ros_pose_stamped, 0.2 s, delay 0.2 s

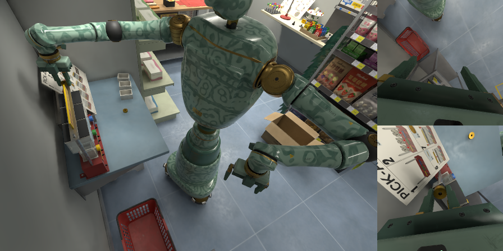R 525 -494 1096, 1 1 -100, -78 62 0, 29. L 295 357 1025, 0 -1 -100, -34 94 -1, 110. Base. Camera 679 347 1680, -52 -37 -77, -68 73 10
right_pose: {position: {x: 0.5255, y: -0.4937, z: 1.0962}, orientation: {x: -0.434, y: 0.901, z: 0.004, w: 0.005}}
right_gripper: {position: 0.0291}
left_pose: {position: {x: 0.2946, y: 0.3574, z: 1.0249}, orientation: {x: 0.174, y: -0.985, z: 0.003, w: 0.000}}
left_gripper: {position: 0.1100}
base: {forward: 0.0000, left: 0.0000, turn_left: 0.000}

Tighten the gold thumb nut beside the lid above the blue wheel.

right_pose: {position: {x: 0.5260, y: -0.4936, z: 1.0959}, orientation: {x: -0.004, y: 1.000, z: 0.007, w: 0.000}}
right_gripper: {position: 0.0200}
left_pose: {position: {x: 0.2952, y: 0.3573, z: 1.0248}, orientation: {x: 0.174, y: -0.985, z: 0.003, w: 0.000}}
